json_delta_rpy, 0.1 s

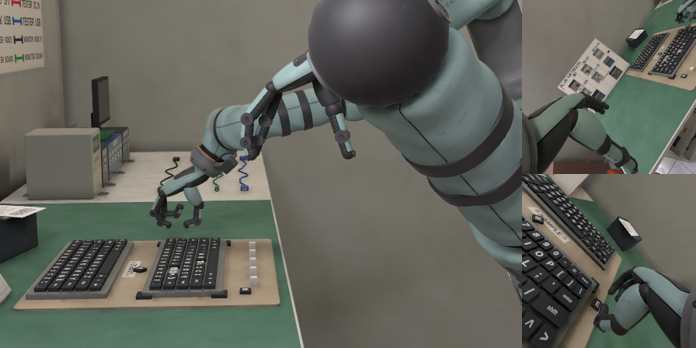R 667 -389 847, 0 0 -100, 99 15 0, 11, tips 15 23 91, 14 56 91, 5 36 62. L 384 128 1064, 0 0 -100, -100 0 0, 81, tips 13 10 103, 18 -89 104, 3 -90 105. Base. Camera 274 975 1183, 17 -97 -17, -98 -17 -1

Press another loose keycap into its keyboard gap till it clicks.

{"right": {"position": {"x": -0.1, "y": 0.0, "z": -5.2}, "rotation": {"roll": 0.0, "pitch": 0.0, "yaw": -0.2}, "grip": 0.14}}
